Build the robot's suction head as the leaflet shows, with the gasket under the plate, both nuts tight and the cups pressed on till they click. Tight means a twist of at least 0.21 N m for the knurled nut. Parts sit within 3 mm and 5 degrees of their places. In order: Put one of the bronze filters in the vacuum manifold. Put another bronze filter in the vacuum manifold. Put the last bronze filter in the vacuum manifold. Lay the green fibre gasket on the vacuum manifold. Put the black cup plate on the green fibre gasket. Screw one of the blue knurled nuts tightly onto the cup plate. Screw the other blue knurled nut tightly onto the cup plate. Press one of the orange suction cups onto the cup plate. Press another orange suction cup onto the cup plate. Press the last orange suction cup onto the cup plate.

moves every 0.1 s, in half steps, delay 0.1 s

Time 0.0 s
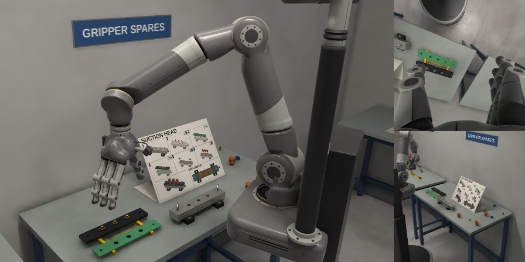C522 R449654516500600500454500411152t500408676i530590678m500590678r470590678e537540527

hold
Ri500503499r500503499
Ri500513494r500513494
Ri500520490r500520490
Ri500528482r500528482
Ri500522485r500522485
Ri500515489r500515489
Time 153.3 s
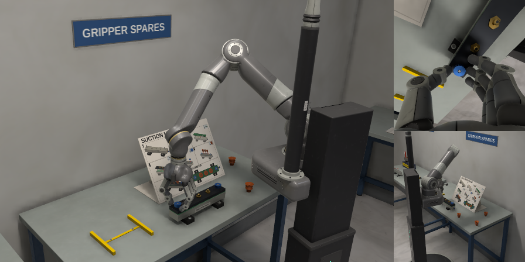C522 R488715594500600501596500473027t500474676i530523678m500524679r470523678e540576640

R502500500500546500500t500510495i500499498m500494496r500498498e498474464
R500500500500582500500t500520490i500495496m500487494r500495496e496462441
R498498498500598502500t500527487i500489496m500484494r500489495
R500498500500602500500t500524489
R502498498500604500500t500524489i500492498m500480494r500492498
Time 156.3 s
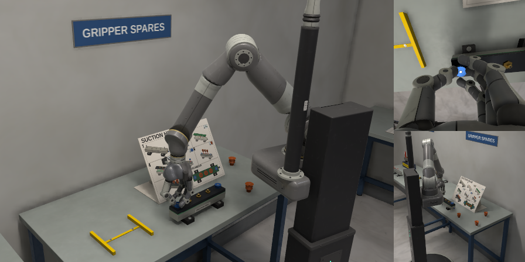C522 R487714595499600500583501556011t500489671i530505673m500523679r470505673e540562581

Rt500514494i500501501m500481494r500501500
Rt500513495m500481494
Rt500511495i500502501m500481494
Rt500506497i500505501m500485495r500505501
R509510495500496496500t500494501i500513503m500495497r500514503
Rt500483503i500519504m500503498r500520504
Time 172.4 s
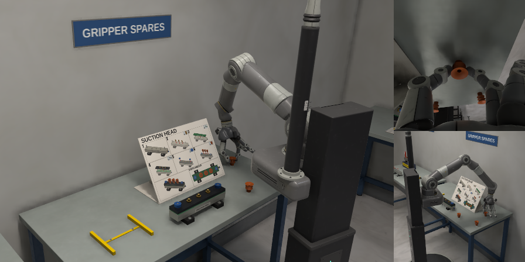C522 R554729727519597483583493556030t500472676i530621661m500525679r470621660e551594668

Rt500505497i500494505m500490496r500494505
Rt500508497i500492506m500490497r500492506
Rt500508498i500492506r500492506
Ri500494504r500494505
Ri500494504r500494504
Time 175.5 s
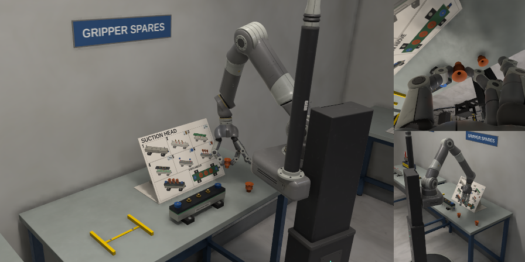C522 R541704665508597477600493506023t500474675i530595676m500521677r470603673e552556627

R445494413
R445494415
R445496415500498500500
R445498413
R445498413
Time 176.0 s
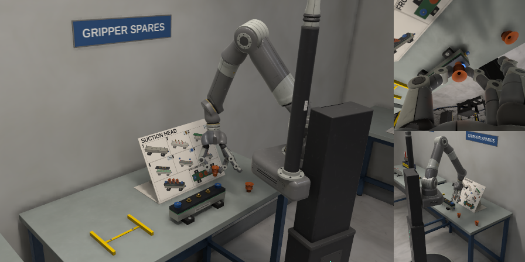C522 R525702641509597477600493506023t500474675i530595676m500521677r470603673e551553613

R445500415
R446506420
R457518433
R469524450
R483516474
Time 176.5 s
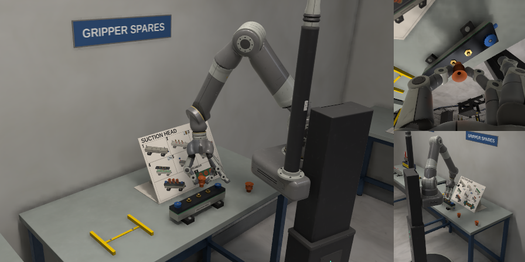C522 R511704619509597477599492507023t500474675i530595676m500521677r470603673e547554601

R495504493
hold
R502500500
hold
hold
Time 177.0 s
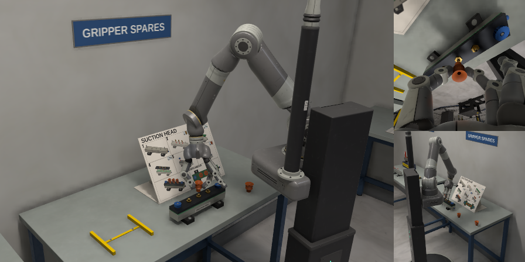C522 R509706615509597477600493507023t500474675i530595676m500521677r470603673e545556600

hold
hold
R502512500
R504522498
R504524498
R502520500
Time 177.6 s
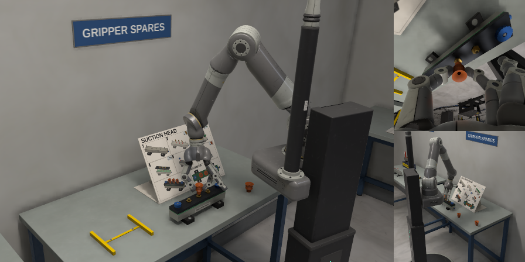C522 R509710615509597476600493507023t500475675i530595676m500521677r470603673e543558601

R502512502
hold
hold
hold
R500490500
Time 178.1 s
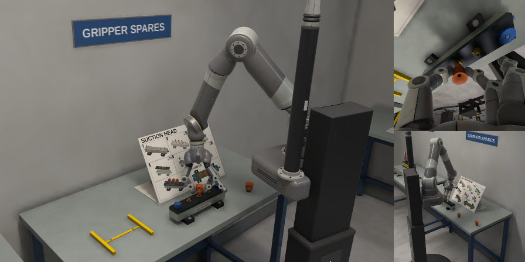C522 R509712615509597476600493507023t500475675i530595676m500521677r470603673e542558602

R500480500
R500476500
R500478500
R500486500
hold
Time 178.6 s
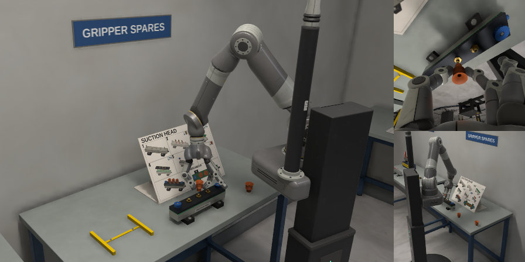C522 R509707615508597477600493506023t500475675i530595676m500521677r470603673e545556600

hold
hold
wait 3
R497468494
R492440481
R483448454
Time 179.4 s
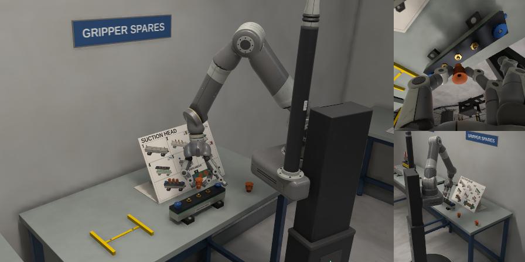C522 R509702614508597477600493507023t500475675i530595676m500521677r470603673e547554599

R472474428
R463502417498500498500
R463524415
R467536420498500498500
R468544422
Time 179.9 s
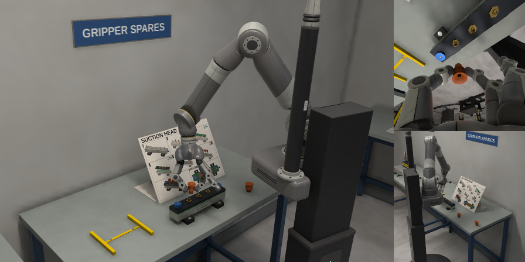C522 R500701592510597476599491507023t500475675i530595676m500521677r470603673e547554588

R470552428
R471558432498500500500
R476568443
R481576454
R489574471
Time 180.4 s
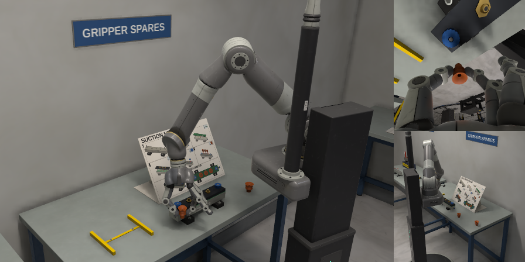C522 R493717575512596475599490507023t500475675i530595676m500521677r470603673e537565581

R495564489500500502500
R500536500
R500510502
hold
hold
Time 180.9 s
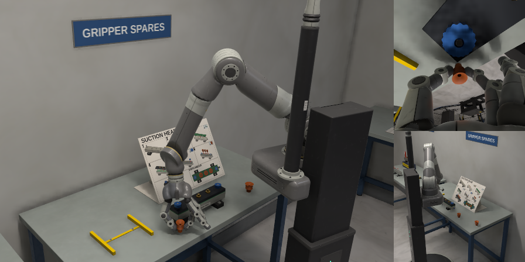C522 R492728573511596475599490507023t500475675i530595676m500521677r470603673e529574580

R500508502
R500514502
R500516502
R500514500
R500510500
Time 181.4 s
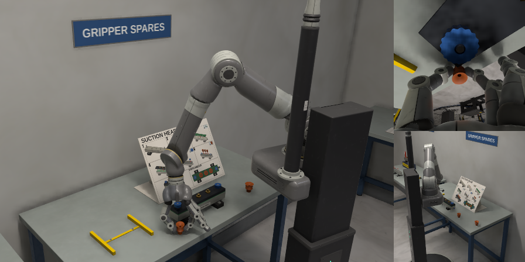C522 R491731573511596475599490507023t500475675i530595676m500521677r470603673e528576580

hold
hold
Rt500503500m500495499r500503499
R502502500500502500500t500499500m500499500r500501500
R502502500500504500500t500498500m500501500
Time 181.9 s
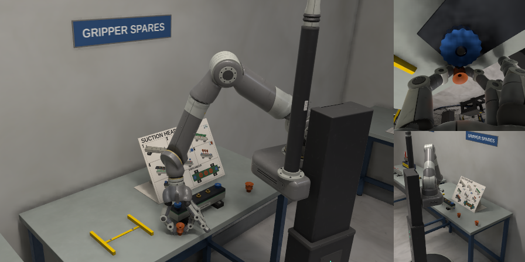C522 R491731573511596475599491507023t500475675i530595676m500522678r470604673e527576581

R502502502500504498500t500497500m500502500
Rt500496500m500503499
R500502502500502500500t500490501i500509496m500509500r500506496
R500502500500504500500t500481501i500517491m500518500r500508495
R500498500t500478501i500517491m500515500r500515489
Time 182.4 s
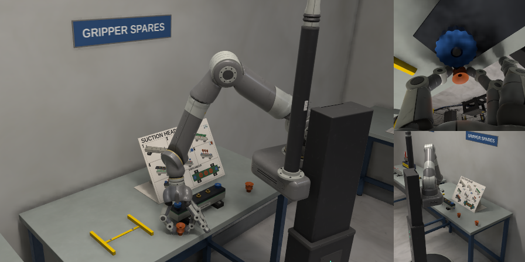C522 R492731573510596475599491504034t500471674i530599675m500528678r470604673e527576581

R500484500t500479501i500516489m500509500r500511492
R500468500500498500500t500484500i500514490m500502500r500514489
R500458500500496500500t500500501i500511491r500513490
R502458500500496498500t500506500i500508494
R500460500500496498500t500509500r500505496e522474502
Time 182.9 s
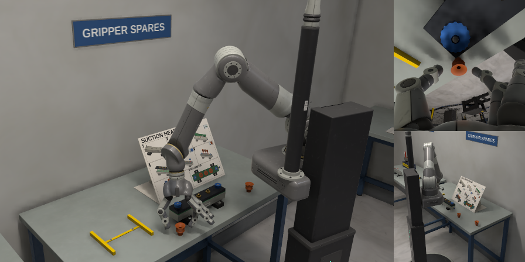C522 R492724573510596475599491505066t500451676i530622660m500540678r470620661e531572580

R500464500500496500500t500506500i500502498r500503497
R502476502
Rr500502498
Rr500504496
hold
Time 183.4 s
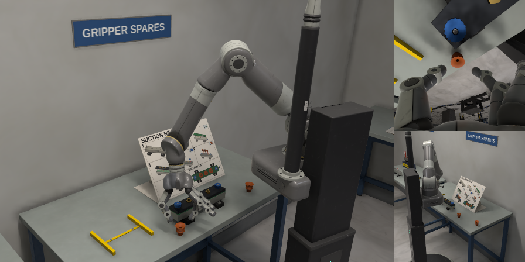C522 R492718573511596475599491507059t500458676i530624657m500540678r470622660e535567581

R500500500
hold
Rr500503497
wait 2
R500518500502500502500t500508500m500492500
R500536498503502506500t500512500m500488500
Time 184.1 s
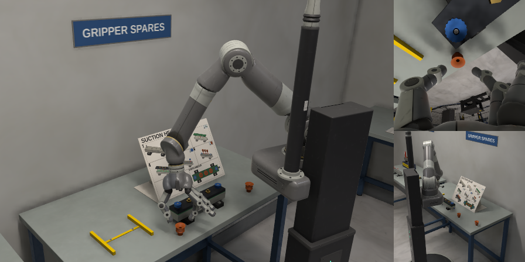C522 R491718573511596475599491507058t500458676i530624657m500540678r470621660e534568580

R500538498t500512500m500488500
R500534500t500512500m500488500
R500532500t500512500m500488500
R500530500t500501499m500498499
R502518500t500503499i500497503m500494498r500502498
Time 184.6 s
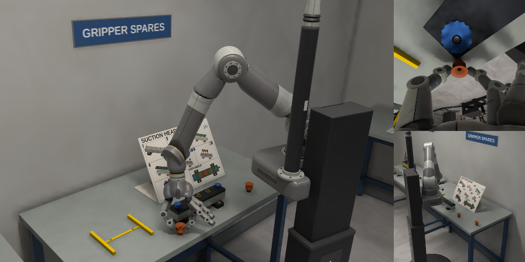C522 R491728573508597476600493506030t500472676i530624657m500526679r470621660e530573580

R502506502t500505498i500493506m500489496r500497502
Rt500507498i500493506m500488496r500493505
Rt500508498i500492506r500493506
Ri500492506r500495503
Ri500492506m500490497r500498501
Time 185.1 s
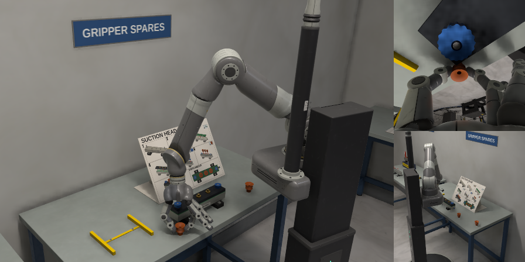C522 R491730573508597476600493506027t500473676i530617663m500523677r470611668e529574581

Ri500492505r500497502
Ri500492505r500493504
R500494500t500507498i500492505
R502462500i500492505r500496502
R504428504i500492504r500496502
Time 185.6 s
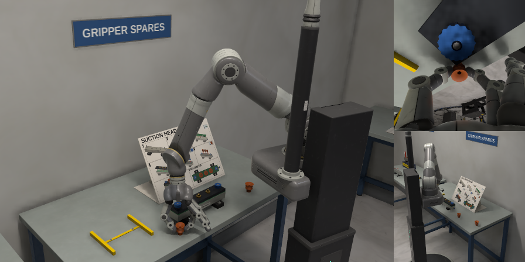C522 R491730573508597476600493506025t500474675i530606671m500523677r470604672e529574581

R508408521i500495502m500490498r500496502
R516408538
R525430563t500507498i500496501r500496502
R535456584
R538472597500498498500
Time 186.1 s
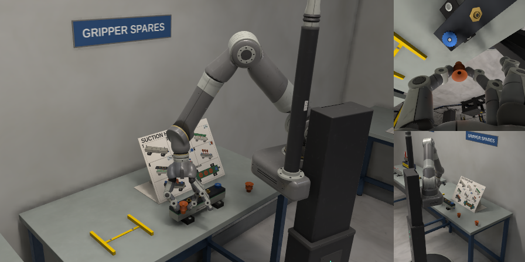C522 R495708581507597477600494506024t500475675i530597675m500522678r470599675e543559584

R539480599
R542484597t500507498m500489497r500498501
R540488595
R532508576
R522528555
